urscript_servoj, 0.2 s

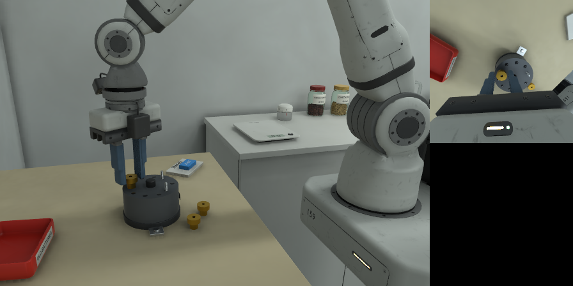R joints 10 20 113 0 46 50, 523 -79 86, 0 0 -100, -86 -50 0, 29. Torso joints 484. Base. Camera 552 519 343, -28 -90 -32, -96 29 1
servoj([0.1671, 0.3524, 1.9770, -0.0034, 0.8072, 0.8802])
rq_move(187)
set_torso([0.484])
set_base([0.000, 0.000, 0.0000])

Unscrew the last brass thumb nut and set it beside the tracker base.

servoj([0.1658, 0.3520, 1.9748, -0.0062, 0.8117, 1.3981])
